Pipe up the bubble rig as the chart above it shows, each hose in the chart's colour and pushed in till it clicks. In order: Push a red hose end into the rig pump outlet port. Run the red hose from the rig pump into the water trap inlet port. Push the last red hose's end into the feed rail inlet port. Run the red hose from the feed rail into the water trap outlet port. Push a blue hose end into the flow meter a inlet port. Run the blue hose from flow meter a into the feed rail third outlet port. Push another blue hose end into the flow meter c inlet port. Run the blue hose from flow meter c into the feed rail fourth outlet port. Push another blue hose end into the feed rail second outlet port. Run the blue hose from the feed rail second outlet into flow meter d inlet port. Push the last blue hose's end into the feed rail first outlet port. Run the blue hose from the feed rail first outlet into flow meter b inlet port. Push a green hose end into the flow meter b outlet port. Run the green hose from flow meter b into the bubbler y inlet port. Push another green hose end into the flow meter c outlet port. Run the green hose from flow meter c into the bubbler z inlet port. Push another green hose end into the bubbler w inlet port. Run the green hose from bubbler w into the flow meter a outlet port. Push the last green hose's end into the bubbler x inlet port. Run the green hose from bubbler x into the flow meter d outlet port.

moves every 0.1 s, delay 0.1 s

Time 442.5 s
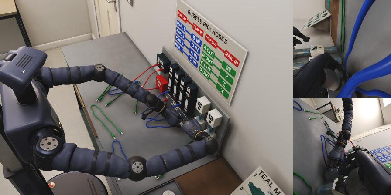C545 R555751440516580558433466566012t517529606i517566608m507544574r490540566l478539559e494720371 L549779474566568531457500590000t518462623i516443625m506455563r489456555l478458551e440719511

L498500500t501500500i500499500
L498500500t501501500i500498500
L499500499t501502500i500498500
L499499499t501503500i500497500
L497496498t499506500i499496500m500500502r500501502l500501501
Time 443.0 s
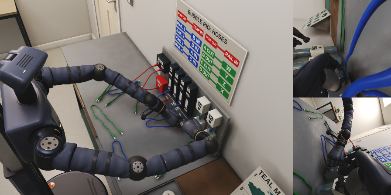C545 R555751441516580558433466566012t517529606i517566608m507544574r490540566l478539559e494720371 L549779474566568532456500590003t518465624i516439625m506455563r489456555l478458551e439719512

L495492498t498505500m500501506r500502506l501502505
L494490498m500501504r500502504l501503504
L494490498t498501501m500501506r500502506l500501504e498492507
L496494498m500499504r500501505l500500503e499493504
Lm500499504
